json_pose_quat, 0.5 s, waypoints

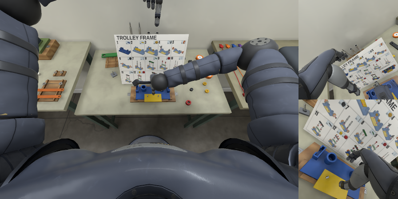R 470 -25 76, 0 1 -100, 100 2 0, 68, tips 15 5 124, 23 88 125, 6 89 125, -10 40 66, -22 39 59. L 556 -26 425, 0 0 -100, -100 0 0, 96, tips 15 12 123, 21 -106 124, 4 -106 125, -13 -107 122, -28 -104 102. Base. Head 0 63. Camera 113 0 613, 45 0 -89, 0 -100 0
{"right": {"position": [0.470, -0.025, 0.076], "rotation": [0.002, -0.699, -0.715, -0.002], "gripper": 0.068, "thumb": [0.015, 0.005, 0.124], "index": [0.023, 0.088, 0.125], "middle": [0.006, 0.089, 0.125], "ring": [-0.010, 0.040, 0.066], "little": [-0.022, 0.039, 0.059]}, "left": {"position": [0.556, -0.026, 0.425], "rotation": [0.000, -0.707, 0.707, -0.001], "gripper": 0.096, "thumb": [0.015, 0.012, 0.123], "index": [0.021, -0.106, 0.124], "middle": [0.004, -0.106, 0.125], "ring": [-0.013, -0.107, 0.122], "little": [-0.028, -0.104, 0.102]}, "base": [0.000, 0.000, 0.000], "head": [-0.001, 1.100]}

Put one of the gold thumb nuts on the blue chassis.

{"right": {"position": [0.469, -0.025, 0.077], "ring": [-0.010, 0.041, 0.066], "little": [-0.021, 0.040, 0.059]}, "left": {"position": [0.555, -0.026, 0.425]}, "base": [0.017, 0.000, 0.000]}
